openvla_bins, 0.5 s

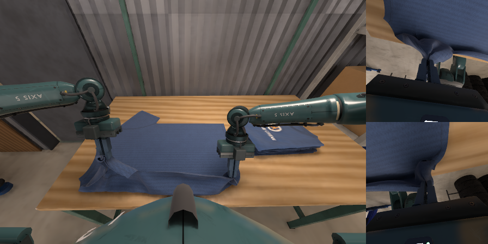R 177 183 446, 0 97 26, 100 -1 1, 4. L -252 108 407, 1 95 31, 100 -2 1, 6. Base. Head 0 43. Camera 1329, 0 -73 -68

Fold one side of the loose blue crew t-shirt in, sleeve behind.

129 125 135 119 128 128 13 127 123 145 126 128 128 16 128 128 128 128 128
